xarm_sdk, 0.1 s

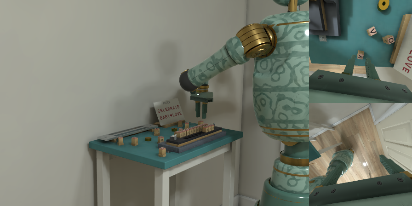R 339 -457 342, 0 0 -100, 0 -100 0, 110. L 488 58 60, 0 0 -100, 100 3 0, 30. Base. Camera -804 1380 438, 77 -61 -17, -62 -78 1
right.set_servo_cartesian([339.0, -457.4, 342.2, 179.9, -0.1, 0.2])
right.set_gripper_position(850)
left.set_servo_cartesian([487.8, 58.3, 59.8, -179.9, -0.1, 91.7])
left.set_gripper_position(231)
base.move(0.0, 0.0, 0.0)

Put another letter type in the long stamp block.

right.set_servo_cartesian([338.8, -457.4, 342.3, 179.9, -0.1, 0.2])
left.set_servo_cartesian([488.2, 58.5, 56.5, -180.1, 0.0, 91.5])
